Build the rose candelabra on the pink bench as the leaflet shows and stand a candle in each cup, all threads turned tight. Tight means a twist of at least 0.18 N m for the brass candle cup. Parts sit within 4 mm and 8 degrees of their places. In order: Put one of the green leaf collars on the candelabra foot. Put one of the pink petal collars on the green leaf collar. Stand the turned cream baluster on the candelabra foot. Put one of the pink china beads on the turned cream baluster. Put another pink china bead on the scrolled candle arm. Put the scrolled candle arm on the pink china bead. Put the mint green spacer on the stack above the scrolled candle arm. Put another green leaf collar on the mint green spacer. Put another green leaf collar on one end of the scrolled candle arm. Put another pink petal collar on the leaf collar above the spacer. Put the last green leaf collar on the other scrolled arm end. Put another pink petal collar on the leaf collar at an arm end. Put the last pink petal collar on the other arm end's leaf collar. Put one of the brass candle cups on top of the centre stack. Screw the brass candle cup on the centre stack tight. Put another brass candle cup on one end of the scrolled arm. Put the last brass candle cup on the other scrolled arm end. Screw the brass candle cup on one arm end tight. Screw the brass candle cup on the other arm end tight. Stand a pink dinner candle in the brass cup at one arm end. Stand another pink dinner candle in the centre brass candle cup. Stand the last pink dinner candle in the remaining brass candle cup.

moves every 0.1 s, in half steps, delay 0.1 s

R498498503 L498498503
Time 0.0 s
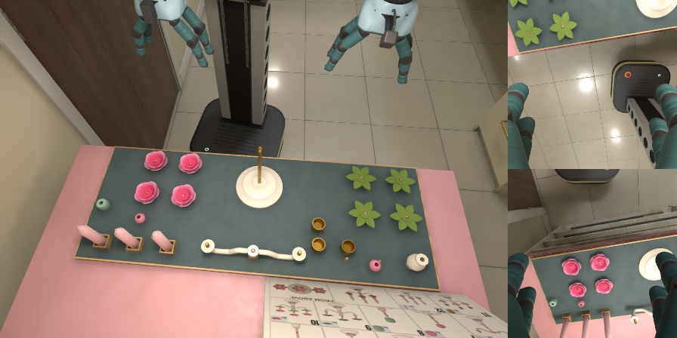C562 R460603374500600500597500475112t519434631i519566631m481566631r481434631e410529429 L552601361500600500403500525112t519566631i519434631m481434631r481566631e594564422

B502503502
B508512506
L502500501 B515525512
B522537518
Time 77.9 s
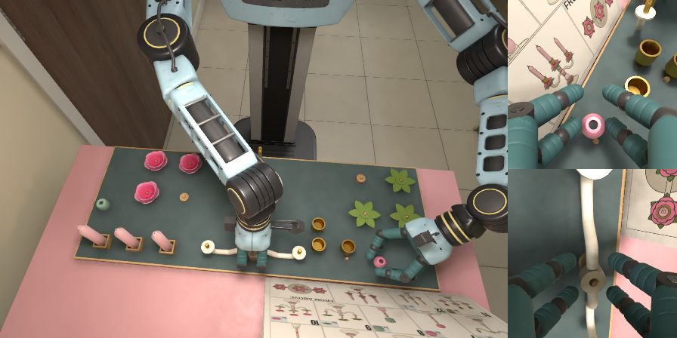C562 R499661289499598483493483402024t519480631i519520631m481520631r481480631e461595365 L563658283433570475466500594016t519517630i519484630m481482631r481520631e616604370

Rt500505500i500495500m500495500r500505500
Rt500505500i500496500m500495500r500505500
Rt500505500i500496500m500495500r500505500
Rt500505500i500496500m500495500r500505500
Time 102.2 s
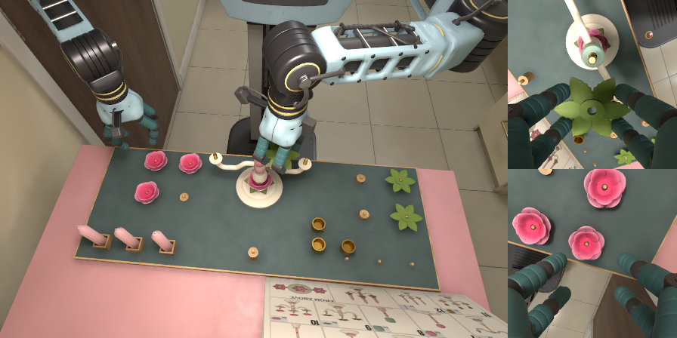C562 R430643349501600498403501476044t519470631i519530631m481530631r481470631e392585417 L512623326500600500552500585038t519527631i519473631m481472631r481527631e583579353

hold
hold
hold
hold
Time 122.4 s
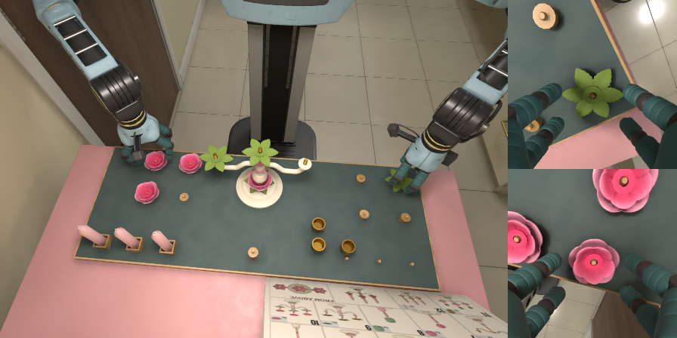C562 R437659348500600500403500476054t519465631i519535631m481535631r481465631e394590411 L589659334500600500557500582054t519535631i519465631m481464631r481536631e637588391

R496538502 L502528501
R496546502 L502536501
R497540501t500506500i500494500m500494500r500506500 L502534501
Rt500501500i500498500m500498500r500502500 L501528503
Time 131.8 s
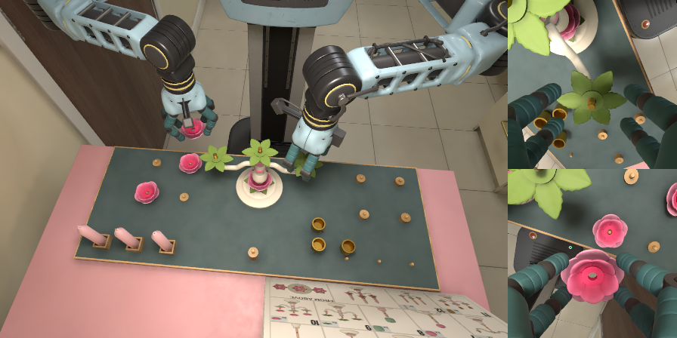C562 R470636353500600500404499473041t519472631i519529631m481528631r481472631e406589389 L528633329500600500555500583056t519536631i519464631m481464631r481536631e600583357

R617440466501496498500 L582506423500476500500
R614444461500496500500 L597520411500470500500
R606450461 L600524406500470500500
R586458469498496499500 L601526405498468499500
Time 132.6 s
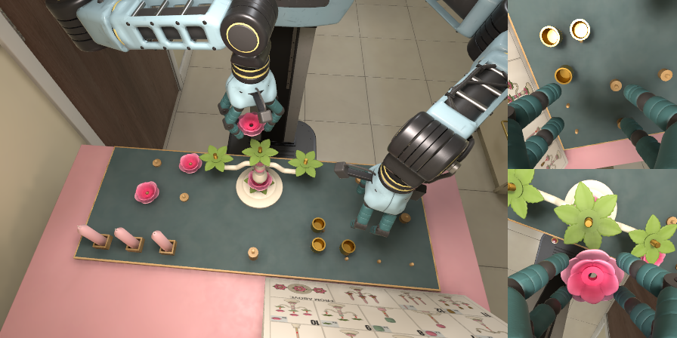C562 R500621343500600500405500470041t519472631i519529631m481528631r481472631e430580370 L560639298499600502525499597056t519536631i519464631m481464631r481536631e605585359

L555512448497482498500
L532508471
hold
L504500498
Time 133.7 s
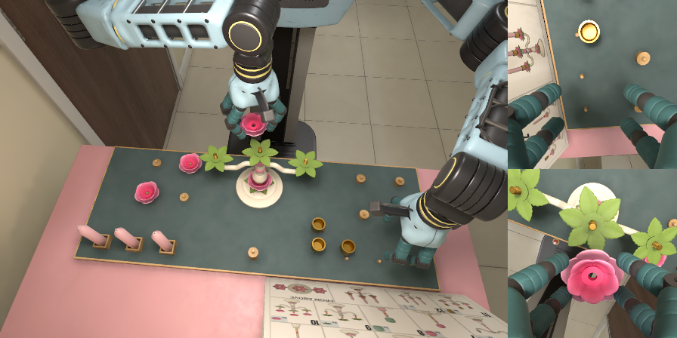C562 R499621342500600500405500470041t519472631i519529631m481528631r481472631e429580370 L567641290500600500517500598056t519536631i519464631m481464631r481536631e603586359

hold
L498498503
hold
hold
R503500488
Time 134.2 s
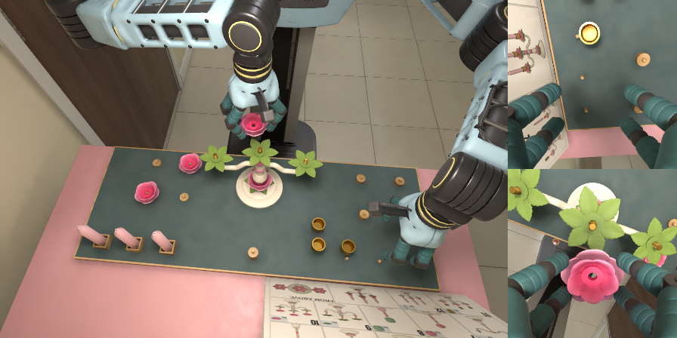C562 R499621342500600500405500470041t519472631i519529631m481528631r481472631e429580370 L567641290500600500517500598056t519536631i519464631m481464631r481536631e602586358

R508502474
R512502457
R516504452
R513502456500502500500
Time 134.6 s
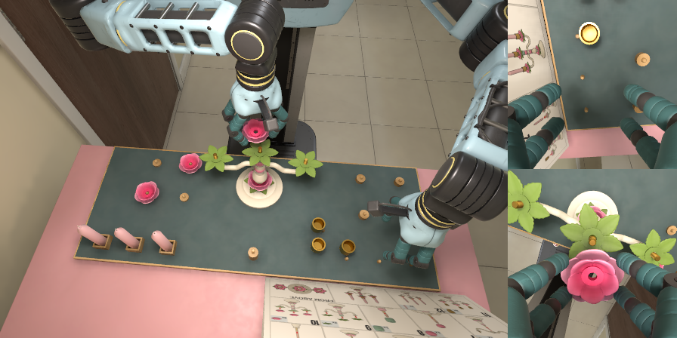C562 R502622335500600501405500470041t519472631i519529631m481528631r481472631e433580368 L567641290500600500517500598056t519536631i519464631m481464631r481536631e602586358

R511504466
R506506480
R503512492
R500514500
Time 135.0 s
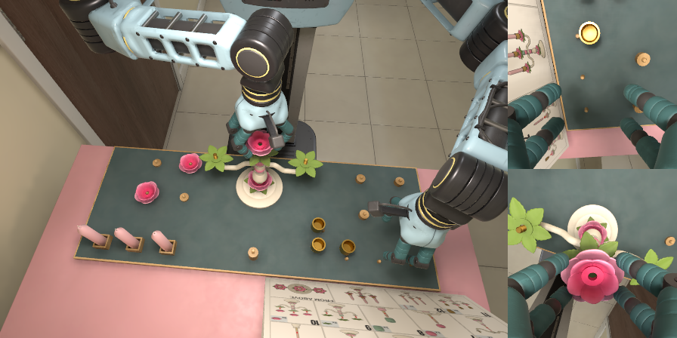C562 R503623332500600501404500471041t519472631i519529631m481528631r481472631e436580367 L567641290500600500517500598056t519536631i519464631m481464631r481536631e603586358

R499516502
hold
hold
hold
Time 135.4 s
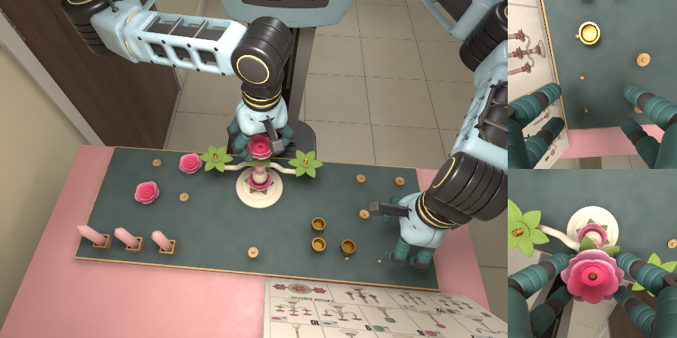C562 R503625331500600500404500471041t519472631i519529631m481528631r481472631e436581367 L567641290500600500517500598056t519536631i519464631m481464631r481536631e603586358

hold
R498508503t500502500r500504499
R498514503t500501500i500496499m500496499r500503499
R498516503i500499500m500499500r500501500
Rt500499500i500501500m500501500r500499500
Rt500497500i500504500m500504500r500497500
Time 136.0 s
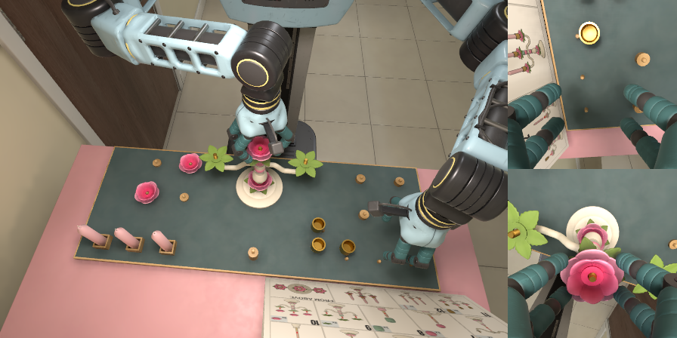C562 R503627332500600500404500471042t519471631i519529631m481529631r481471631e436582367 L567641290500600500517500598056t519536631i519464631m481464631r481536631e603586358

Rt500495500i500505500m500505500r500495500
Rt500492500i500509500m500509500r500491500
Rt500494500i500506500m500506500r500493500
Ri500503500
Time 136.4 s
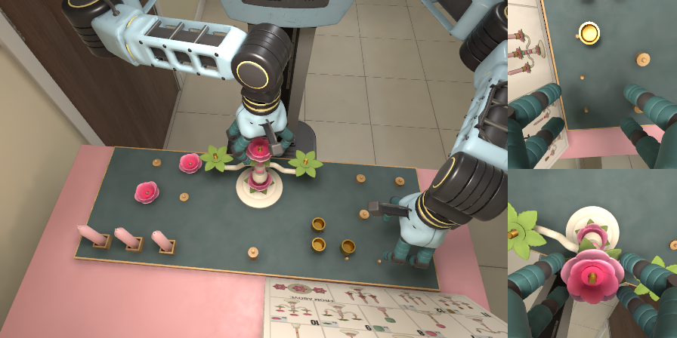C562 R503627332500600500404500471054t519465631i519535631m481535631r481466631e436582367 L567641290500600500517500598056t519536631i519464631m481464631r481536631e603586358

R499494502t500499500
R499478504
R500458510t500501500i500499500m500499500r500501500
R500440529t500503500i500496500m500496500r500504500
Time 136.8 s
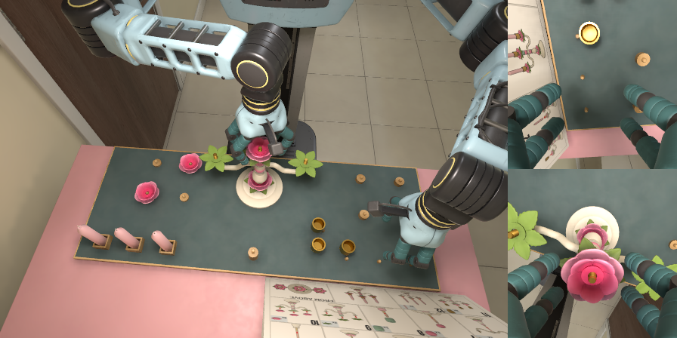C562 R503626332500600500404500471058t519463631i519537631m481537631r481463631e436581367 L567641290500600500517500598056t519536631i519464631m481464631r481536631e603586358

R498430552t500501500i500499500m500499500r500501500e485460507
R495422579t500503500i500496500m500496500r500504500e477444513
R488418599t500499500i500501500m500501500r500499500e468426522
R467424608t500499500e447432534
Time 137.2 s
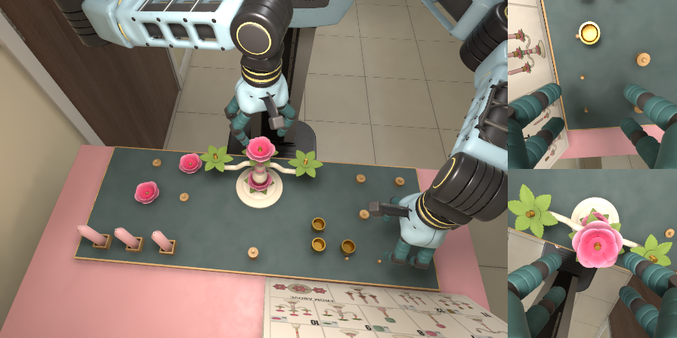C562 R503614340500600500404500471053t519465631i519535631m481534631r481465631e432573369 L567641290500600500517500598056t519536631i519464631m481464631r481536631e603585358

R443434609502502501500t500499500i500501500r500499500e432454543
R410454593e411484556
R385474576e399504569
R370492559504504501500e391516585
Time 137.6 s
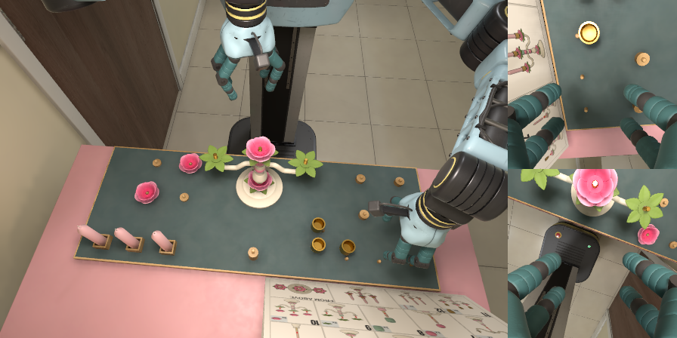C562 R493604357500600499404500471055t519464631i519535631m481535631r481465631e418567378 L567641291500600500517500598056t519536631i519464631m481464631r481536631e602585358

R365506548
R373532534503504502500
R384560518
R414592495
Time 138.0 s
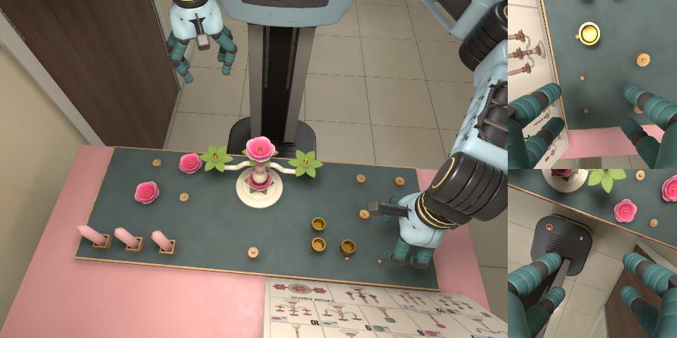C562 R469607364501600499404501473055t519464631i519535631m481535631r481465631e402573395 L566641291500600500517500598056t519536631i519464631m481464631r481536631e602586358

R442614475502502501500
R468628461
R483634454
R489636452
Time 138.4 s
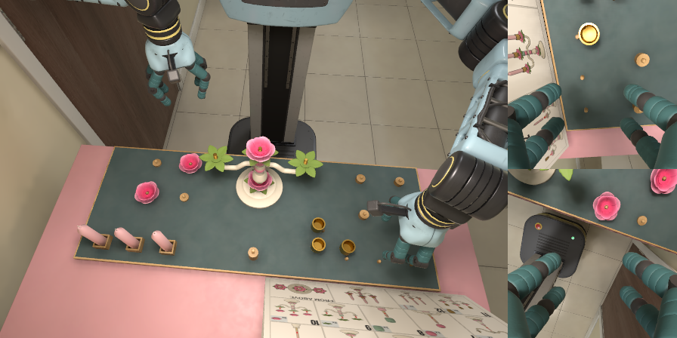C562 R461625360501600501403501474055t519464631i519535631m481535631r481465631e398581400 L566641290500600500517500598056t519536631i519464631m481464631r481536631e602586358

R489634452
R491630453
R490622457
R493602464
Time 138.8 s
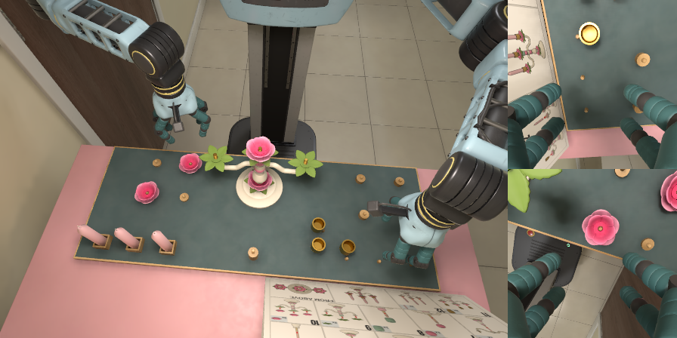C562 R460647351500600502403501474055t519464631i519535631m481535631r481465631e400589397 L566641290500600500517500598056t519536631i519464631m481464631r481536631e602586358

R494576474
R497544486
R499520494
R500506500
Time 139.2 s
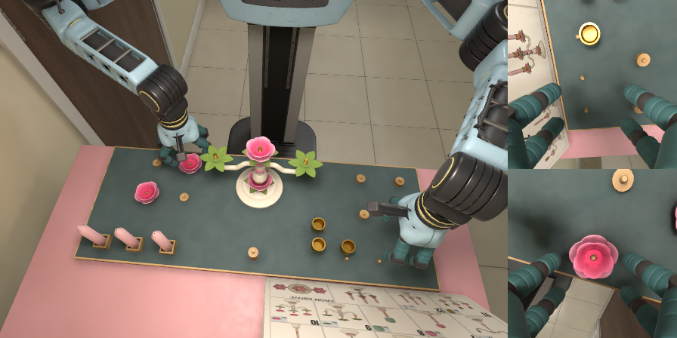C562 R459659347500600501403500474055t519464631i519535631m481535631r481465631e401592396 L566641290500600500517500598056t519536631i519464631m481464631r481536631e602586358

hold
hold
hold
R500518500500502500500 L501498503
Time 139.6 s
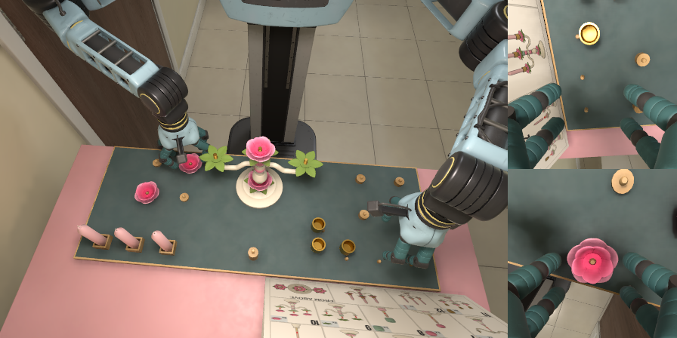C562 R459659347500600500403500474055t519464631i519535631m481535631r481465631e401592396 L566641290500600500517500598056t519536631i519464631m481464631r481536631e602586358

R500538500500504500500
R500546500499506502500
R501540503
R501524503
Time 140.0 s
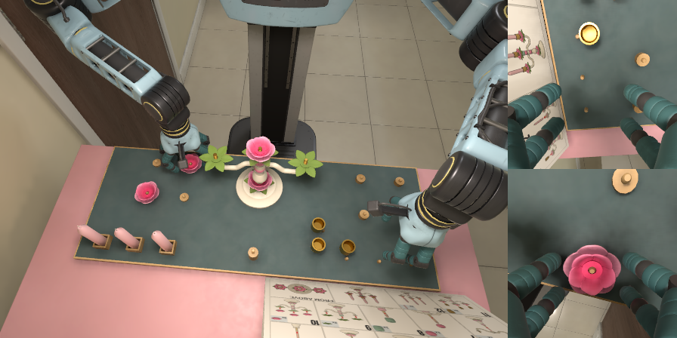C562 R459666346500600500403500477055t519464631i519535631m481535631r481465631e402595395 L566641290500600500517500598056t519536631i519464631m481464631r481536631e602585358

hold
hold
Rt500506500i500494500m500494500r500506500
Rt500512500i500488500m500488500r500512500
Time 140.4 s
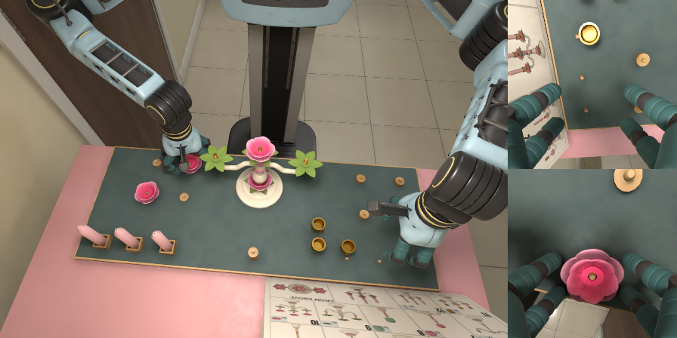C562 R459667346500600500403500477054t519465631i519535631m481535631r481465631e402595395 L566641291500600500517500598056t519536631i519464631m481464631r481536631e602585358

Rt500503500i500498500m500498500r500502500
Rt500504499i500493499m500493499r500507499
Rt500502499i500494499m500494499r500506499
R501492503t500505499i500493499m500492499r500508499
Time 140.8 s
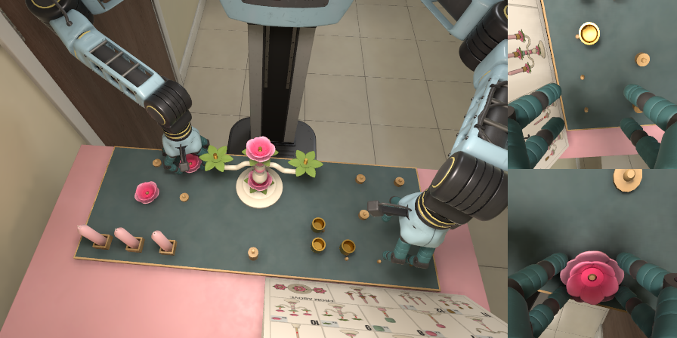C562 R459667346500600500403500477039t519472630i519527631m481528631r481472631e402595396 L566641291500600500517500598056t519536631i519464631m481464631r481536631e602585358

R501486503m500494499
R499478502
R500472500t500503500i500497499m500496499r500504499
R502468501i500497499
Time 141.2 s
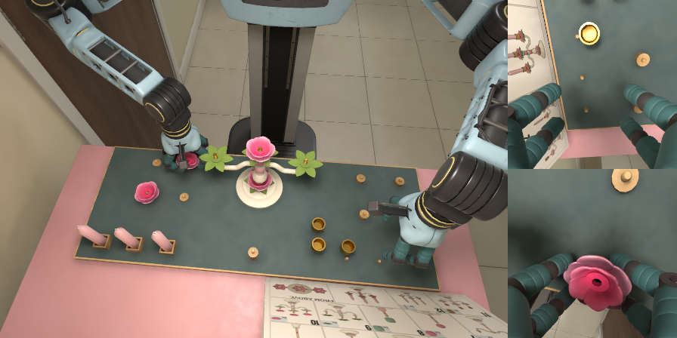C562 R459664346500600500403500477031t519475630i519523630m481523630r481477630e402594396 L566641291500600500517500598056t519536631i519464631m481464631r481536631e602585358

R501468503i500497500r500503500
R501476503t500502500i500497500m500497500
Rt500502500r500502500
Rt500502500i500498500m500497500r500502500
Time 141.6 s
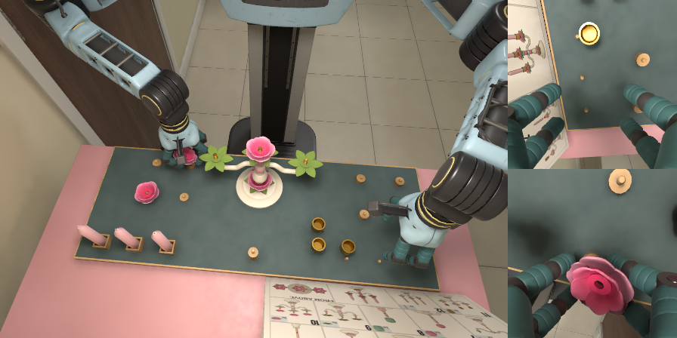C562 R459660346500600500403500477026t519478630i519520630m481520630r481480630e401593396 L566641291500600500517500598056t519536631i519464631m481464631r481536631e602585358

Rt500502500m500498500
Rt500501500i500500501m500500501r500501500
Rt500499500i500502500m500502500r500499500
R488500499i500503501m500502501r500498501
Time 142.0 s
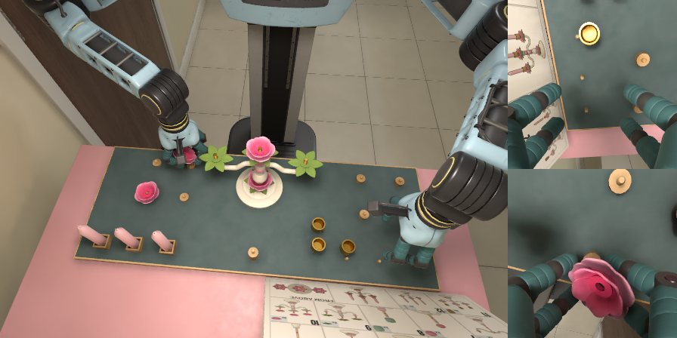C562 R459660346500600500403500477024t519479630i519519630m481520630r481481630e401593396 L566641290500600500517500598056t519536631i519464631m481464631r481536631e602585358

R466500496m500502500
R437500493t500499501r500498501
R412498491t500498501i500503501m500503501r500497501
R396498489i500502500
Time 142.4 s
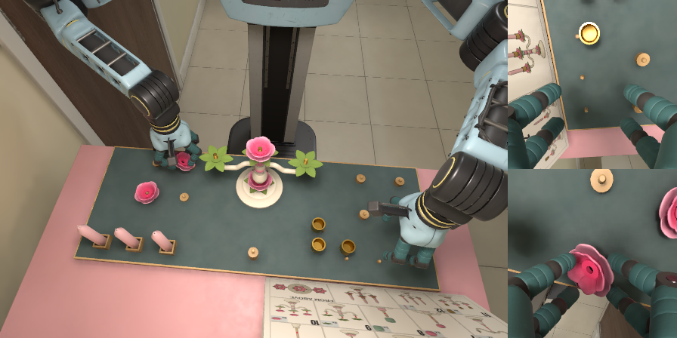C562 R450660345500600500403500477028t519477631i519522631m481521631r481478631e399592400 L567641290500600500517500598056t519536631i519464631m481464631r481536631e602585358

R389498489t500499500m500502500r500498500
R387500488500500500500i500501500m500501500
R388500487
R401502488
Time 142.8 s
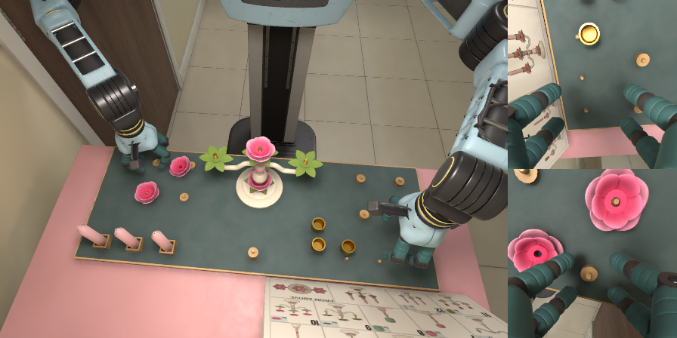C562 R432660343501600500403501477031t519476631i519523631m481523631r481477631e395590409 L566641291500600500517500598056t519536631i519464631m481464631r481536631e602585358

R419506491
R443512495
R467518499
R484522501
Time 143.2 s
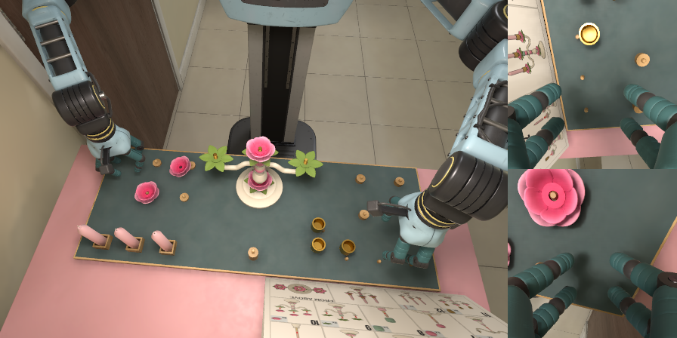C562 R420662342501600500403501477031t519476631i519523631m481523631r481477631e394589412 L566641291500600500517500598056t519536631i519464631m481464631r481536631e602585358

R494526501
R500526500
R502526501e505500486
R502520501t500488500i500512500m500512500r500488500e503502492
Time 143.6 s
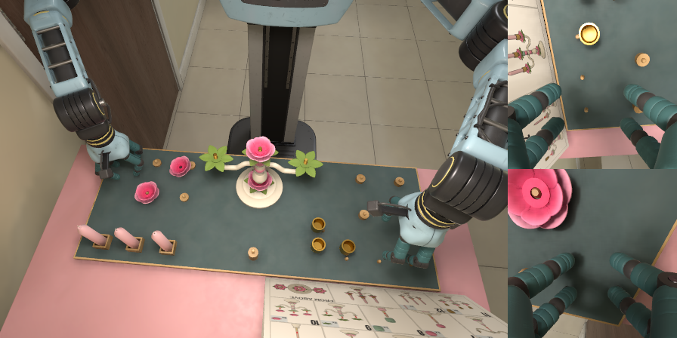C562 R419667341500600500403500477031t519476631i519523631m481523631r481477631e394590411 L566641291500600500517500598056t519536631i519464631m481464631r481536631e602585358

R501512503t500483500i500518500m500518500r500482500e502500494
Ri500516500r500484500
hold
Rt500497500
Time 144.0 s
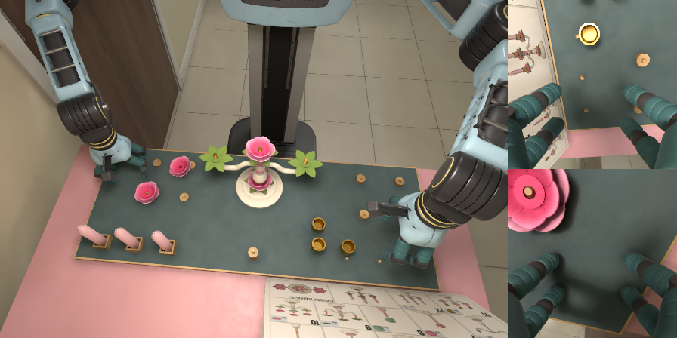C562 R419668342500600500403500477063t519460631i519539631m481539631r481461631e394590411 L566641291500600500517500598056t519536631i519464631m481464631r481536631e602586358

hold
R502498501
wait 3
R512478493t500505500i500495500m500495500r500505500
R521458483
R536446469m500495500
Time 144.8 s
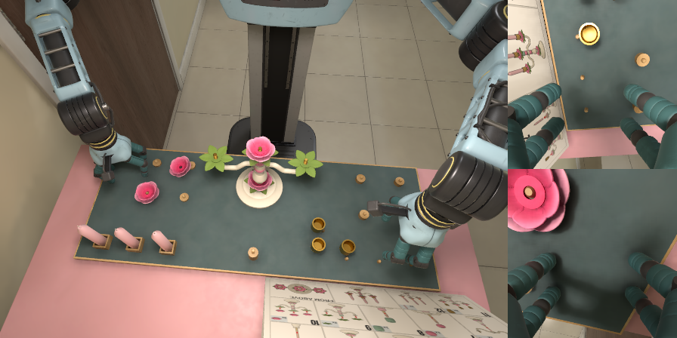C562 R420667341500600500403500477062t519461631i519539631m481539631r481461631e394590410 L566641291500600500517500598056t519536631i519464631m481464631r481536631e602586358

R541450461t500503500i500494500m500494500r500506500
R540466462t500501500i500499500m500499500r500501500
R533480469
R536492469m500501500
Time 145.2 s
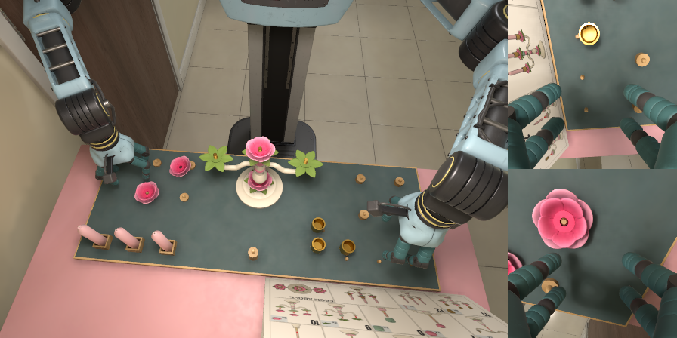C562 R426660335500600500403500477054t519465631i519534631m481535631r481466631e397590403 L566641290500600500517500598056t519536631i519464631m481464631r481536631e602586358

R540498462
R543498459
R538498465
R525498478
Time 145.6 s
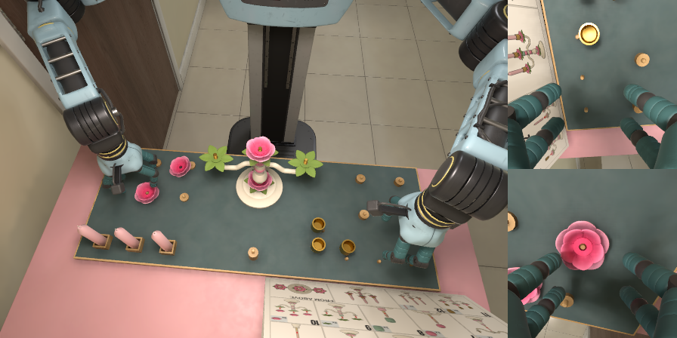C562 R433659328500600501403500477054t519465631i519535631m481535631r481465631e401591396 L566641290500600500517500598056t519536631i519464631m481464631r481536631e602586358

hold
hold
R502498501
hold
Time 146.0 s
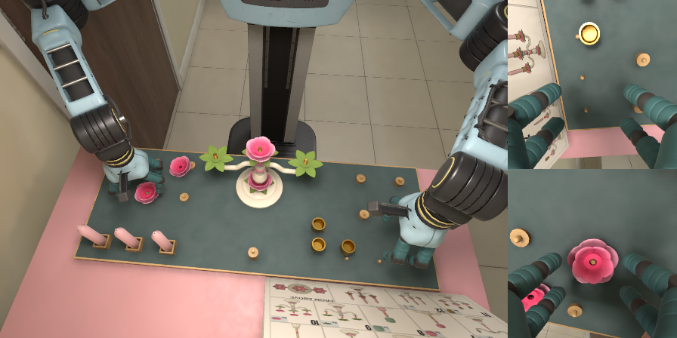C562 R435659326500600500403500477054t519465631i519535631m481535631r481465631e402591395 L566640291500600500517500598056t519536631i519464631m481464631r481536631e603586358

hold
hold
R501520503
R498538503
R498546503
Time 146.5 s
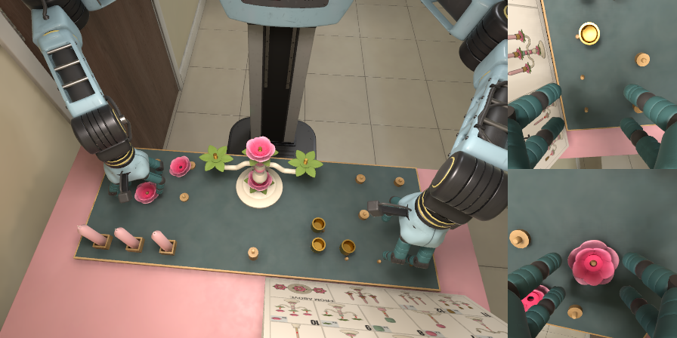C562 R435662326500600500403500477054t519465631i519535631m481535631r481465631e402592394 L566641291500600500517500598056t519536631i519464631m481464631r481536631e603586358

R499540502
R501524503
hold
hold
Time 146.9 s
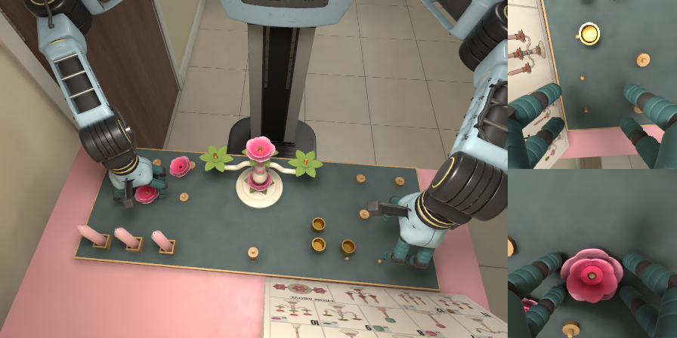C562 R435667326500600500403500477054t519465631i519535631m481535631r481465631e403594394 L566641290500600500517500598056t519536631i519464631m481464631r481536631e603586358

Rt500506500i500494500m500494500r500506500
Rt500501500i500498500m500498500r500502500
Rt500504499i500493499m500493499r500507499
Rt500505500i500495500m500495500r500505500
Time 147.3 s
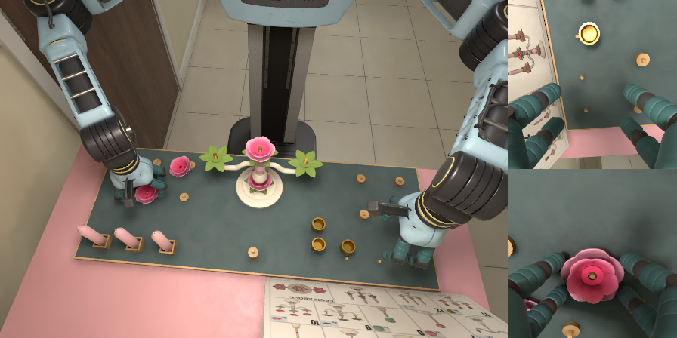C562 R435667326500600500403500477049t519467631i519532631m481532631r481468631e403594394 L566641290500600500517500598056t519536631i519464631m481464631r481536631e603586358

Rt500505500i500495500m500495500r500505500
Rt500505500i500499500m500495500r500505500
Rt500501500i500498500m500498500r500502500
Rt500503499i500493499m500494499r500506499
Rr500505499
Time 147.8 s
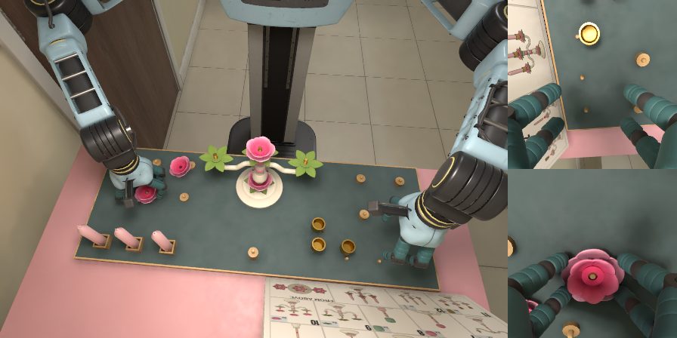C562 R435667326500600500403500477043t519471631i519530631m481529631r481472631e403594394 L566641291500600500517500598056t519536631i519464631m481464631r481536631e603586358

R502494501
R502486501
R502478501
R501470503
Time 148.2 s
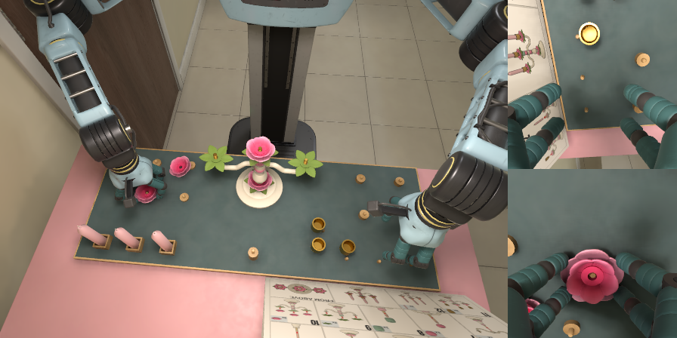C562 R435665326500600500403500477042t519471631i519529631m481528631r481472631e403593394 L566641290500600500517500598056t519536631i519464631m481464631r481536631e603586358

R501468503
R501468503
R502476501
hold
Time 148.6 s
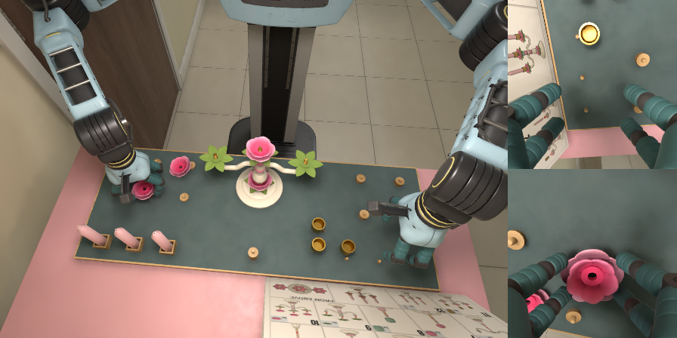C562 R435661326500600500403500477041t519471631i519529631m481528631r481472631e402592395 L566641291500600500517500598056t519536631i519464631m481464631r481536631e603586358

hold
hold
hold
R511484515500504500500
R529466529500508500500
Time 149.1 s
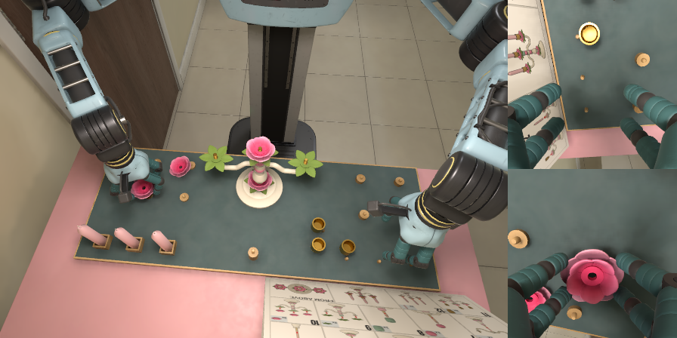C562 R435659327500600500402500478041t519471631i519529631m481528631r481472631e402592395 L566641290500600500517500598056t519536631i519464631m481464631r481536631e603586358

R549444548500516500500
R566428560500520500500
R574416570500524500500e492472509
R580412574502526501500e496472502
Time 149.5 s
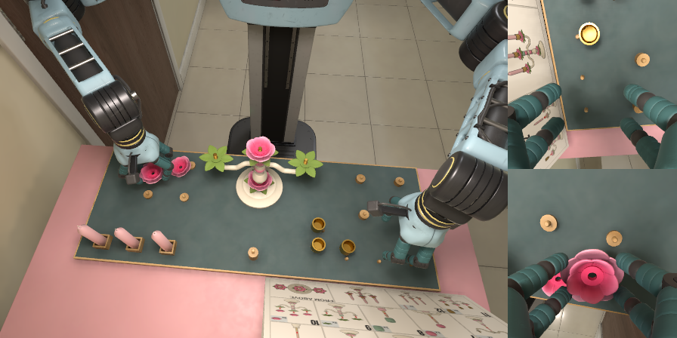C562 R444649335500600499401500487041t519471631i519529631m481528631r481472631e400589398 L566641291500600500517500598056t519536631i519464631m481464631r481536631e602586358

R583412576503528499500e502474494
R589416573503530499500e506476485
R599426568503532499500 Le495500497
R610438558503536499500
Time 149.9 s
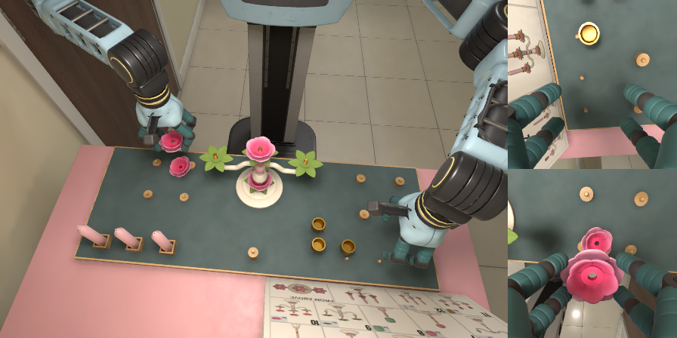C562 R459635347500600499400500504041t519471631i519529631m481528631r481472631e400584396 L566641291500600500517500598056t519536631i519464631m481464631r481536631e602586358

R625458544503542499500
R634476534501546498500
R638490524501548498500
R642496519501548498500
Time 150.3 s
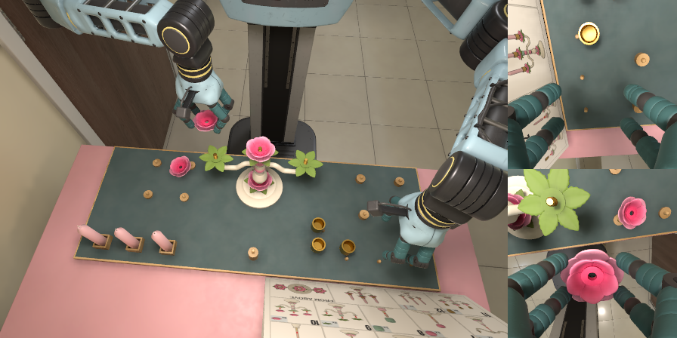C562 R480630353499600500404499529041t519471631i519529631m481528631r481472631e410582383 L566641291500600500517500598056t519536631i519464631m481464631r481536631e602585358

R641498517501548498500
R641498514501548498500
R639498503499548497500
R637500487498548499500
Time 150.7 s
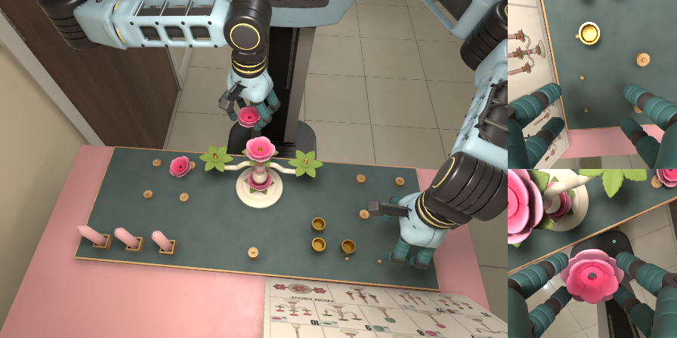C562 R503630354499600501416499554041t519471631i519529631m481528631r481472631e429582370 L567641290500600500517500598056t519536631i519464631m481464631r481536631e603585358

R631500464498548499500
R623500444498546499500
R613498430498542496500
R601498426497538498500
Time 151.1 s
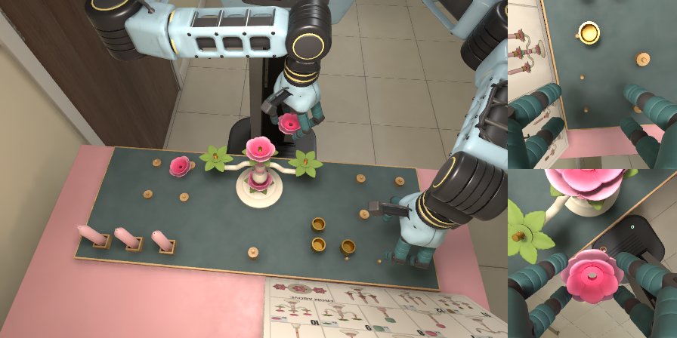C562 R524630346499600501433498574041t519471631i519529631m481528631r481472631e451581364 L567641290500600500517500598056t519536631i519464631m481464631r481536631e603585358

R580498436497530498500
R557500452497522498500
R532500471497514498500
hold
